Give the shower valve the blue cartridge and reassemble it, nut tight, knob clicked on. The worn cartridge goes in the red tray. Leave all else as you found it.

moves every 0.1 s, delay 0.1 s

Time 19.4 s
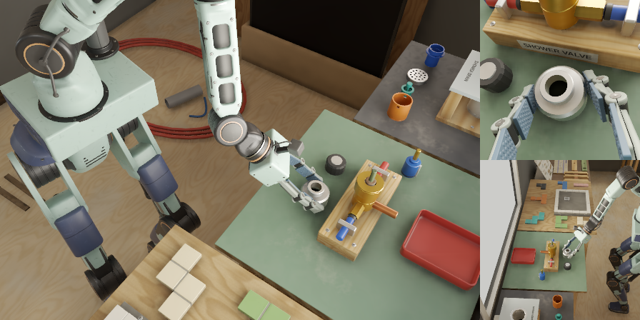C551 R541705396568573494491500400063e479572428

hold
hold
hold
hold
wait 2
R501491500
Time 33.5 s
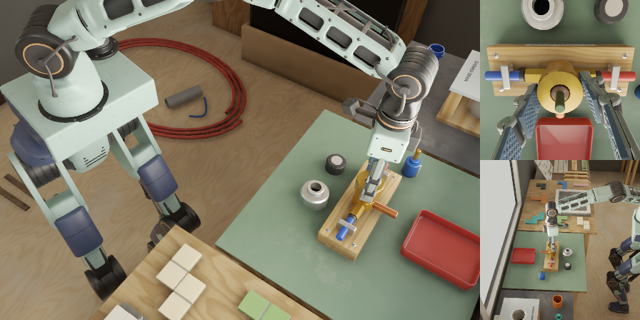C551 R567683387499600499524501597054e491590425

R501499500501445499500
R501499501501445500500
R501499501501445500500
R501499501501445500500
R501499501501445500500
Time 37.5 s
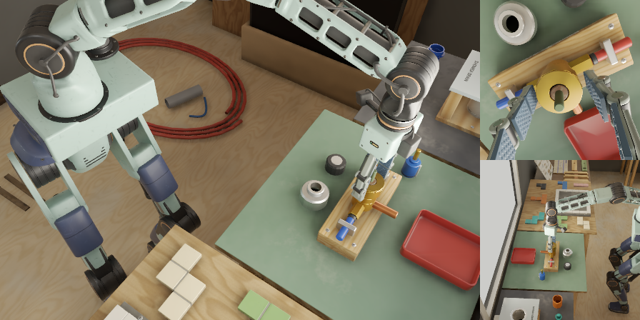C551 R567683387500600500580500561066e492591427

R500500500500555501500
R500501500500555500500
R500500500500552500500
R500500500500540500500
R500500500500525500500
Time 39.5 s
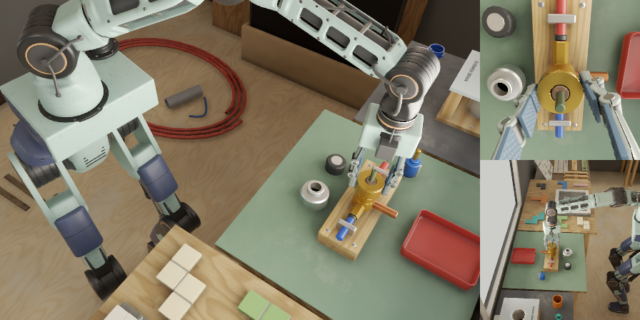C551 R567683387500600500597500478054e493595432

R500499500500446499500
R500499500500446499500
R501499500500446499500e498496495
R501499500500445499500
R501499500500445499500
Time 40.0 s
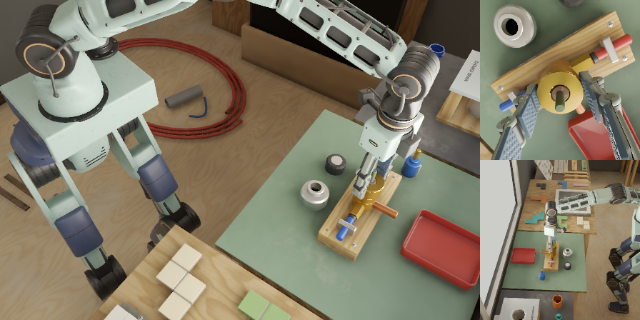C551 R567683387499600500569501572054e492592428

R501499500501446499500
R501499500501446499500
R501499500501444499500
R501499500501445499500e497496492
R501499501501445499500
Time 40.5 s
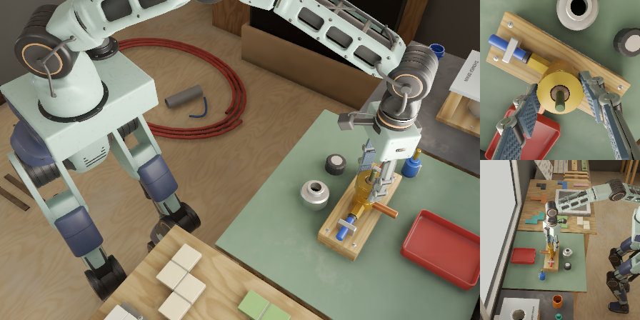C551 R567683386499600499472501596054e490589423

R501499501501446500500
R501500501501445500500
R501500501501444500500
R501500501502445500500
R501500501502445500500e498499491
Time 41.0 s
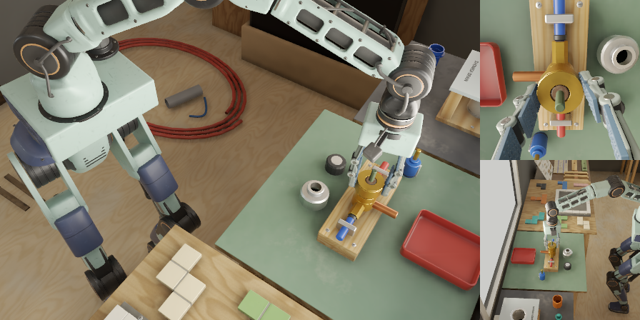C551 R567683386500600499403500525054e488587418

R500500501501445500500
R500500502501445500500
R500500502500445501500
R500500501500449501500
R500500501500468501500
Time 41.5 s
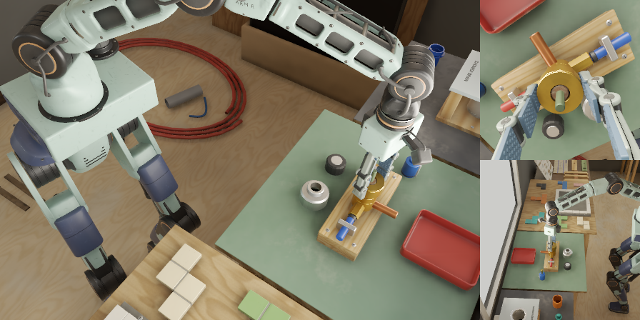C551 R567682386501600500429500430054e487586412

hold
hold
hold
R499500501500500501512
hold
hold
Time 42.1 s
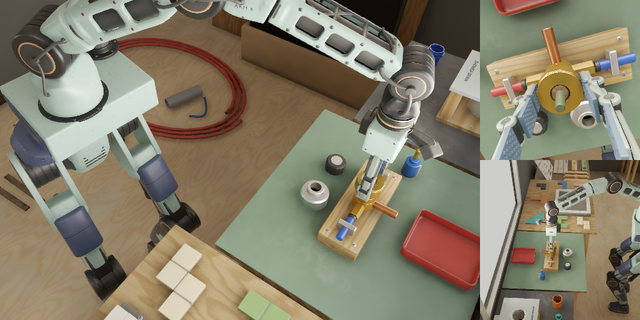C551 R567682386500600500443500418055e486586410

R500500500500500500500
R500500500500513500500
R500500500500535500500
R500500500500550500500
R500501499500554500500e504502512
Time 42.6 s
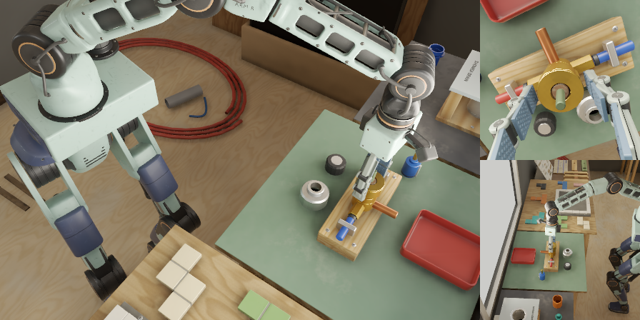C551 R567682387500600500425500434066e487586412

R500500499500555500500
R500500500500554500500
R500500500500555501500
R500500500500555501500
R500500500500555500500
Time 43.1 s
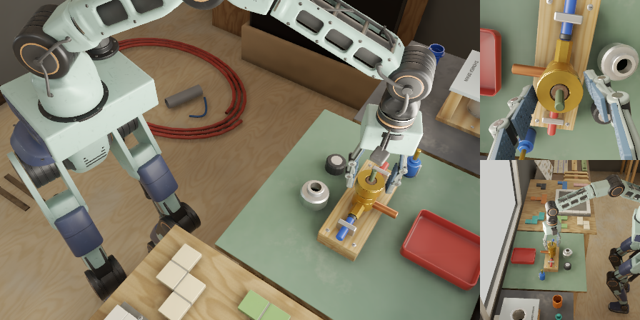C551 R567682387500600500405500531066e488587417

R499500500500555500500e503503512
R500500500500554500500
R501500501500555501500
R500500500500555501500
R500501500500555500500
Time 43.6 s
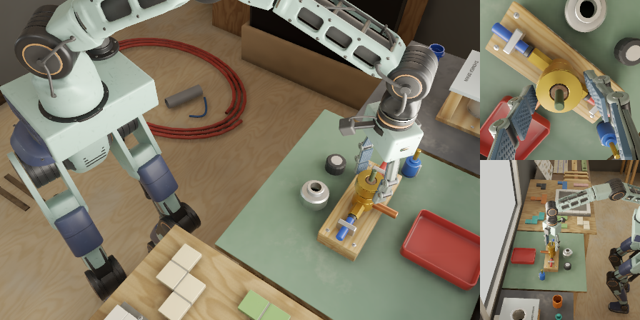C551 R567682387500600500478500598066e490589423

R499501499500555500500e503504511
R500500500500555500500
R501500500500555500500
R500500500500555501500
R500500500500555501500
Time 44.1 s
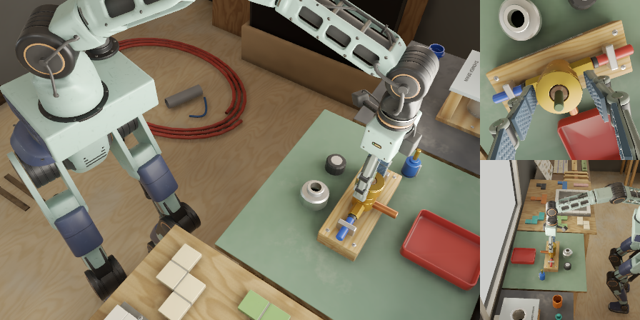C551 R567683387500600500573500568066e492591427

R500500500500555500500e503506510
R500500500500555500500
R500500500500554500500
R500500500500546500500
R499500500500532500500
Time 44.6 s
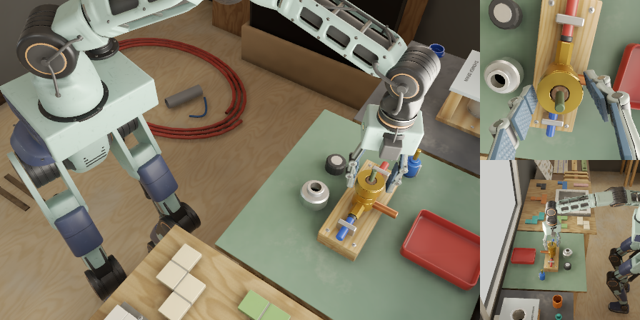C551 R567682387500600500596500472066e493594432

R500500500500517500500
R501500500500507500500
hold
hold
R499500500500500500460
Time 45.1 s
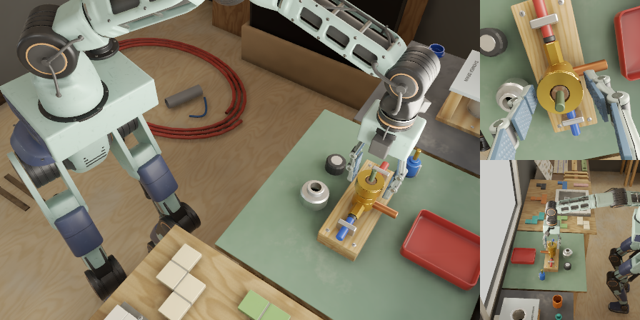C551 R567682387500600500582500443066e493595432

R500500500500500500460
R500500500500499500460
R500500500500499500460
R500500500500500500490
R500500500500500500490
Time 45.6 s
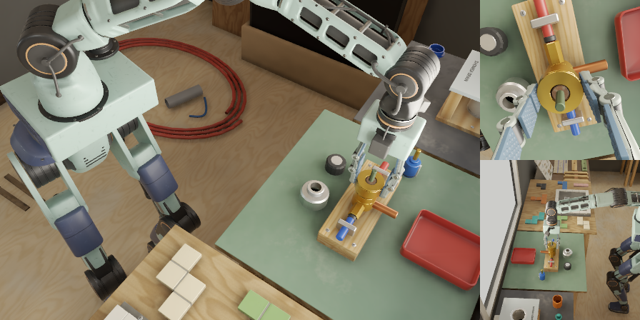C551 R567682387500600500582500443055e493595432

R500500500500496500490
R500499500500489500500
R500499500500476500500
R500499500500461500500e499498497
R500499500500453500500
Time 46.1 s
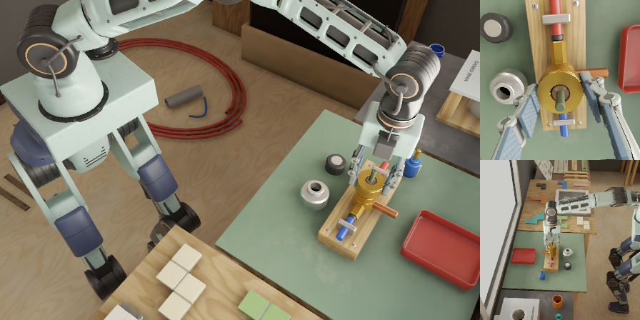C551 R567682387500600500594500467054e493594432

R500499500500450500500
R500499500500449499500
R500499500500449499500
R501499500500449499500
R501499500500449499500e498496495
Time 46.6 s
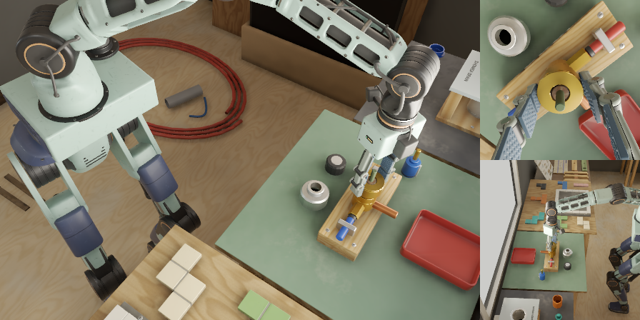C551 R567682387499600500582500557054e492592428

R501500500500449499500
R501500500500450499500
R501500500501450499500
R501500500501449499500
R501500500501450499500
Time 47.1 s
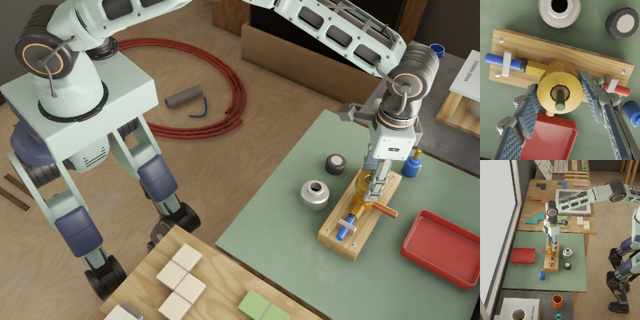C551 R567682387499600499500501600054e490590424

R501500501501449499500e498496493
R501500501501449499500
R501500501501449500500
R501500501501449500500
R501500501501449500500
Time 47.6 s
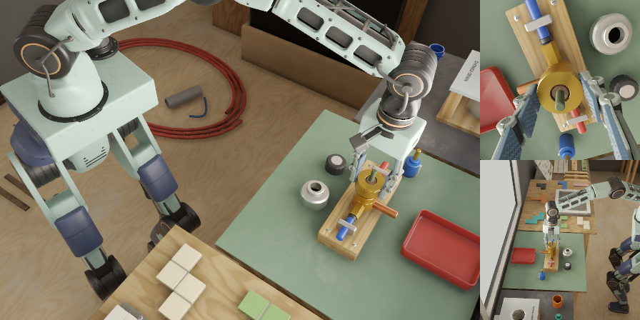C551 R567682386500600499418501558054e489587420

R501500501501449500500
R500500501501449500500e498499492
R500500501501450500500
R500500501501450501500
R500500501501461501500
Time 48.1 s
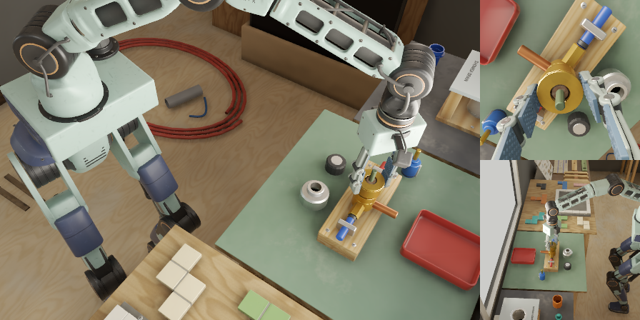C551 R567682386500600499406500466054e487586415

R500499501501481500500
R499498501
R500497501
R500497501500500500500
hold
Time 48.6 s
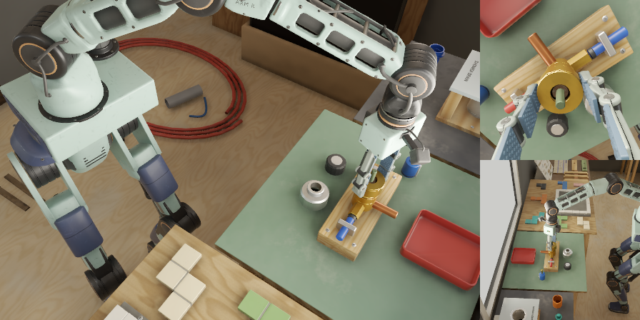C551 R567681386500600500418500443054e487586412

hold
hold
R499491501
R499482501
R500474500
R500472499
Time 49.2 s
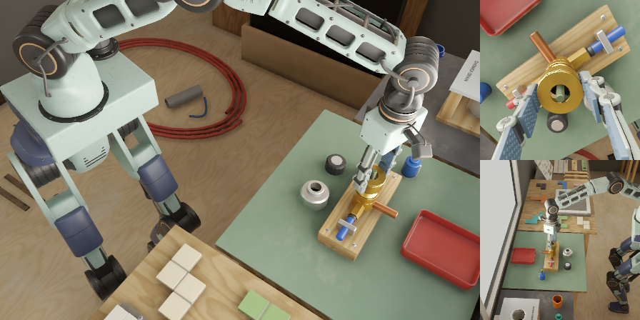C551 R567677387500600500418500442054e486584413

R500475499
R500482500
R500492500
hold
hold
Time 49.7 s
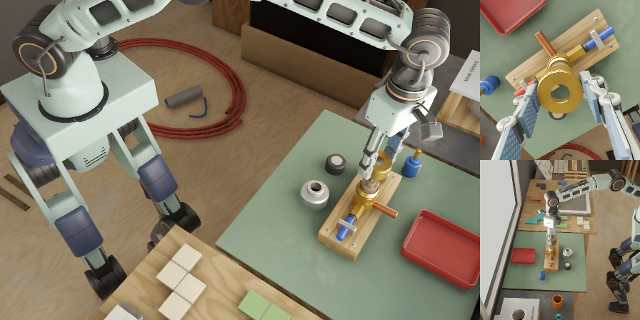C551 R567666387500600500418500442054e484581413

R495494498
R488489496
R475492492
R463501488e476469502
R456508486
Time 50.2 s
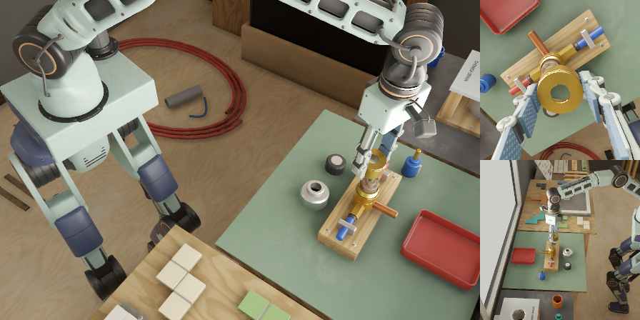C551 R561664385500600500418500443054e479575413

R453512485
R454516485
R456519485
R463524488
R472528491
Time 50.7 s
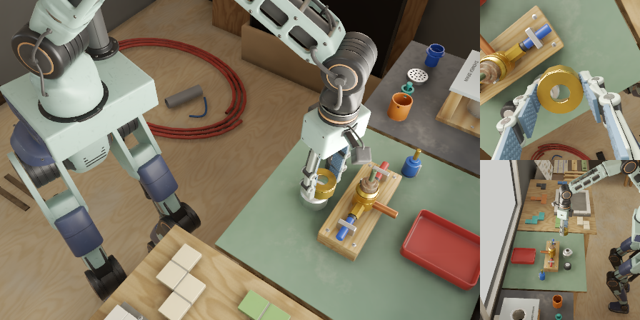C551 R537671377501600500418501443054e466561411

R481533494
R486539496e510510495
R492544497e516515495
R498545499
R500537500
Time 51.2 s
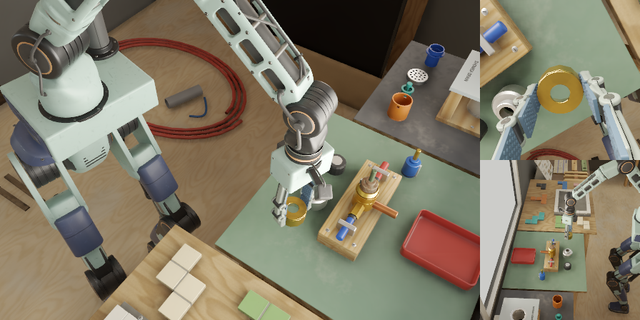C551 R526691374500600500418500442054e468564408

R500527500
R500518500
R500512500
R500505500
R500501500500500500518
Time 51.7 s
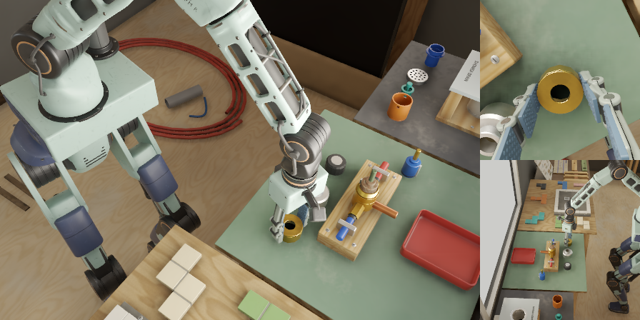C551 R526705374500600500418500442054e474572404

hold
hold
hold
hold
hold
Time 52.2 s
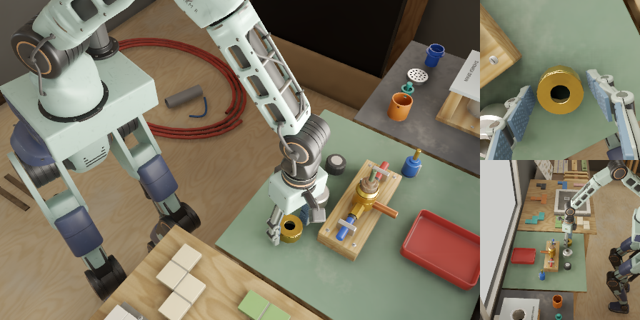C551 R526706374500600500418500442073e474572404

R500490500
R502479501499499498478
R512469506494496493500
R522465513489494487500
R531461518484491481500
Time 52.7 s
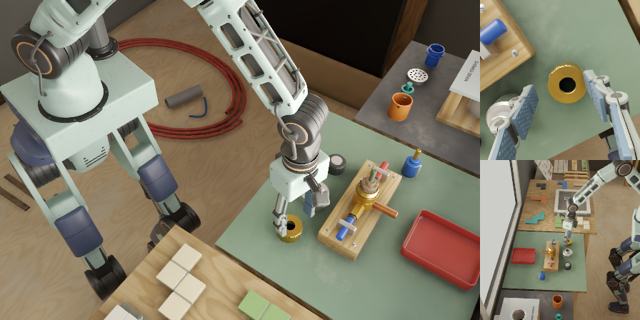C551 R530696375508600494421502439059e470566408

R535462518481489479500
R532467517482490481500
R527473515484492485500
R524476513485494486500
R524476513486494487500
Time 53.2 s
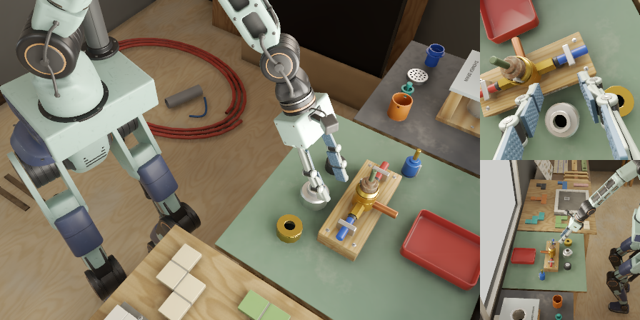C551 R547677384543585469434505425051e462555431

R526473514486494487500
R526473514487496489500
R521478512491498493500
R514486508495499497500
R506494502
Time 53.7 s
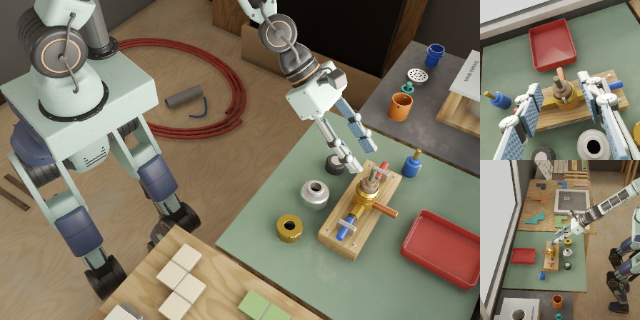C551 R559664391560568457441501419051e461560458

R501499501499500499500
hold
R500501500
R502503498500500500482
R505509496
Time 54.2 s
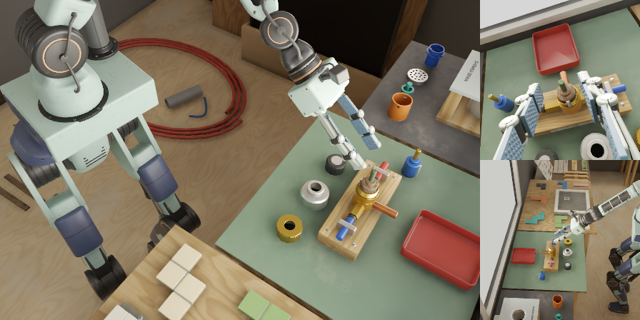C551 R560664392561566456441500419051e461561461

R508516494
R512522493
R513522492
R510518494
R506511496
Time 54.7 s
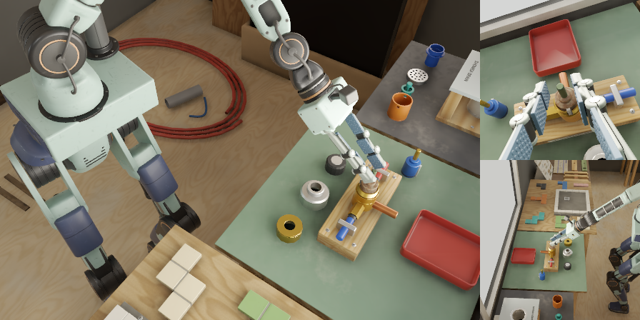C551 R565673388560566456441500419033e470568460

R502505499
hold
hold
R500500500500500500468
hold
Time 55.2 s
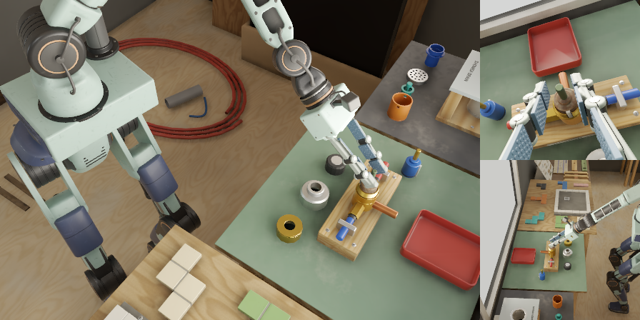C551 R566675388561566456441500419033e472570459

hold
hold
hold
hold
hold
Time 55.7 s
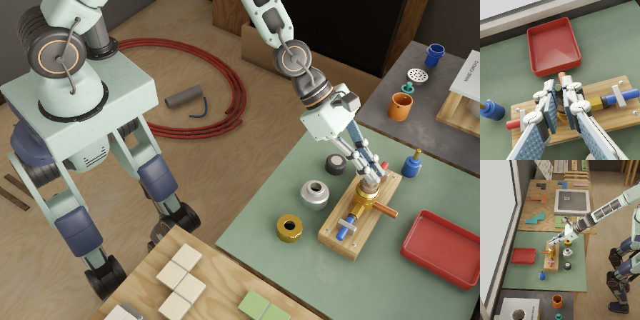C551 R566676388560566456441500419009e472570459

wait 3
R501499501
hold
hold
R501492501
R501484501
R501475501
R500471500
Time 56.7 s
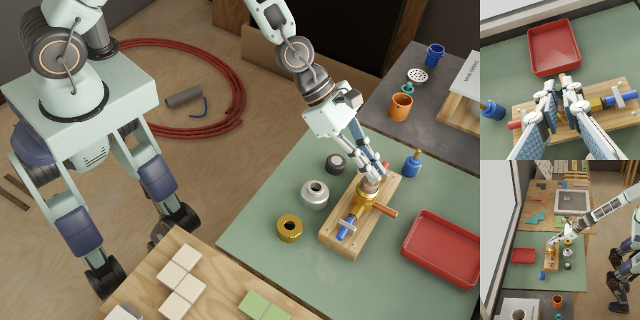C551 R567673388559567456441499419008e471569459

R500476501
R499486500
R499493499
hold
hold
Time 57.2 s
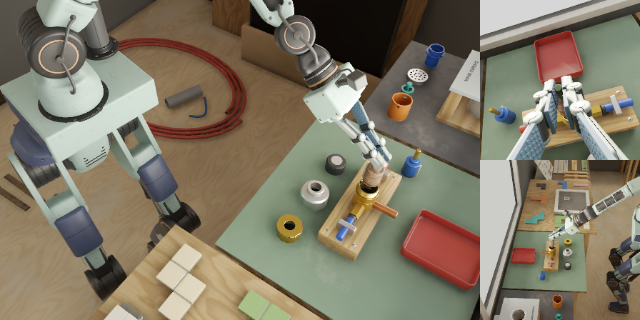C551 R567663388561566456441500419008e466562456

hold
hold
hold
R499501500
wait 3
R503495498
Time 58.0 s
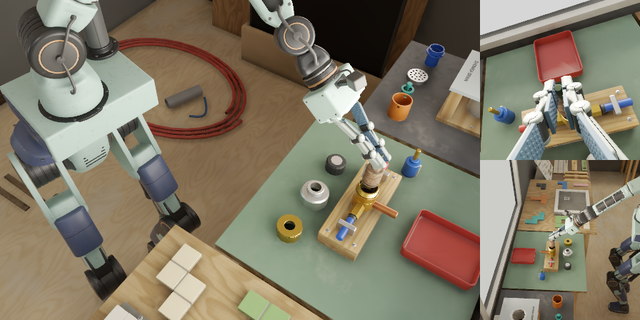C551 R566664388561566456441500419008e466563456

R508491495
R517496489500499500500
R525504483500498500500
R532514478500497500500
R536520476500497500500
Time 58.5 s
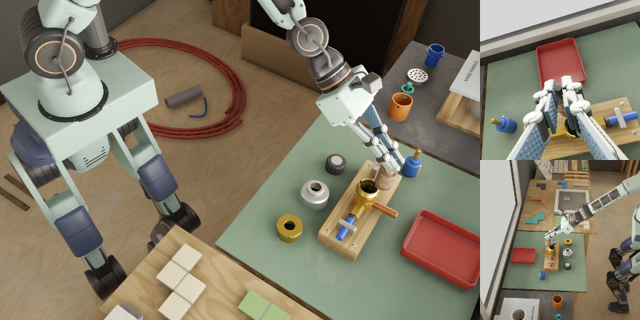C551 R573663383561567457442500418008e469564450

R537523476500496499500
R537523477500496499500
R535523477500496499500
R535525477500496499500
R531527479500497499500
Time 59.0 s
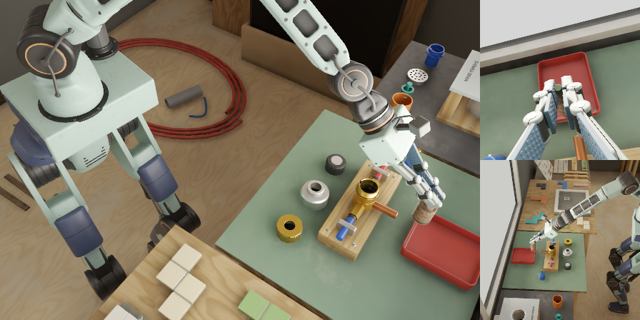C551 R593675370563567460447499415008e484578430

R526528483500497499500
R516526490
R507522496
R502516500500499500500
R501511501
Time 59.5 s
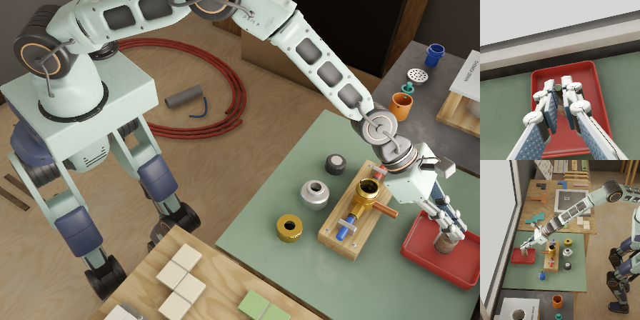C551 R604689362565567463450500413008e492594419

hold
R500502501500500500525
hold
hold
hold
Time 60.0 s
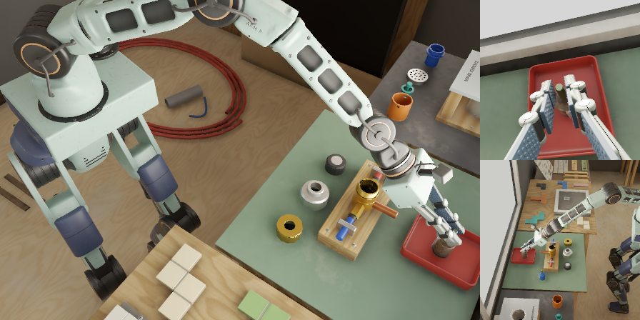C551 R604692362565567463451500413022e493596418

hold
hold
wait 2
R500491500
R498482501499498499516
R493480505497489495500
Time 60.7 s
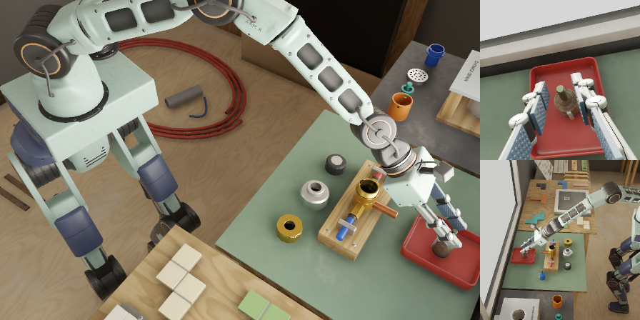C551 R604689362565566463451500413034e492595418

R487483510495479492500e481472478
R481485515492468490500e475473458
R479485519489460489500e473481447
R480488521491460493500e479491457
R482491519492464499500e491498480
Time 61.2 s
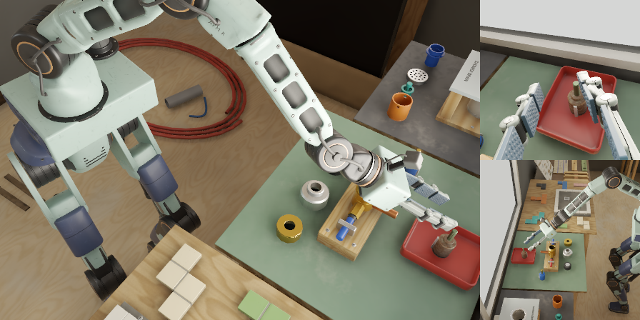C551 R596680370586551495500490400050e482582405

R482493518493465503500e501504496
R479493519494461508500e508512502
R475495520495459514500e511520497
R474494520498461517500e513529491
R474494517500466518500
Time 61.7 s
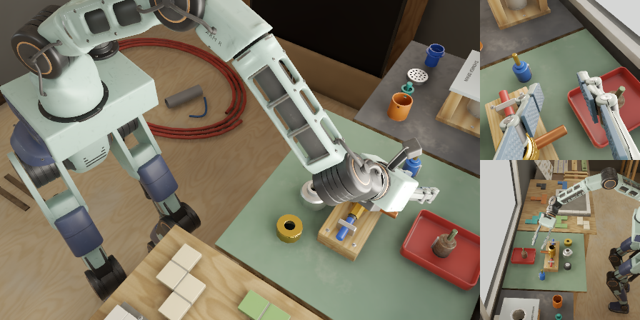C551 R584676380564563544566486426050e482585400

R476496515501475514500
R481497512501486508500
R490497507501494503500
hold
hold
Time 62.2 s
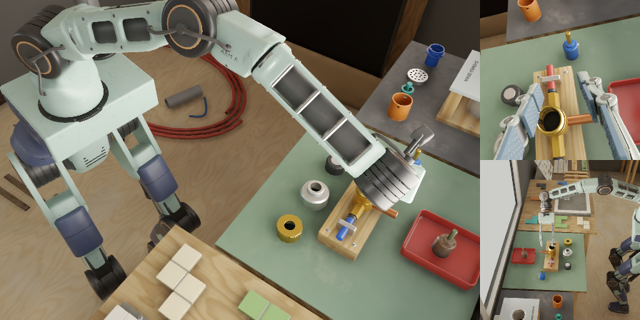C551 R575673386535571561587500450050e486595397

hold
hold
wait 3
B500502500
B500507500
R501500501 B500514500
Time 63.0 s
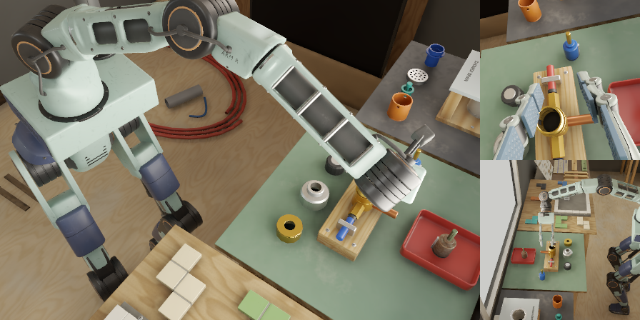C551 R576673387535571561587500450050e486596397

B500521500
B500527500
B500530499
B500532499
B500532500
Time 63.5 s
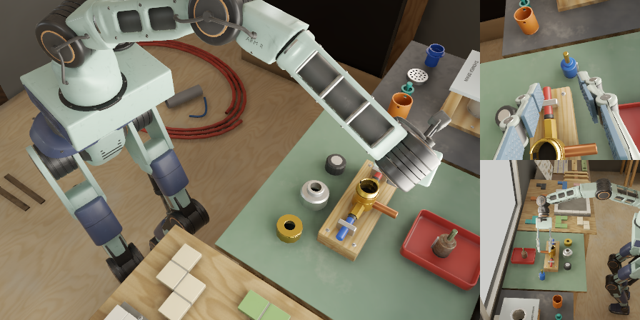C551 R586673396535571561587500450050e495596405

B500531500
B500527500
B500522500
B500516500
B500509500
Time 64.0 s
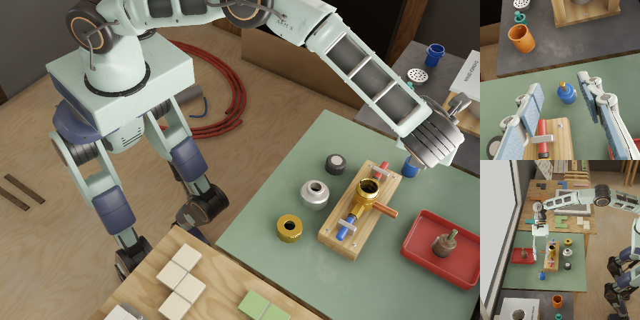C551 R597674406535571561587500450050e506596416

hold
hold
hold
hold
hold
R501508503500500500482
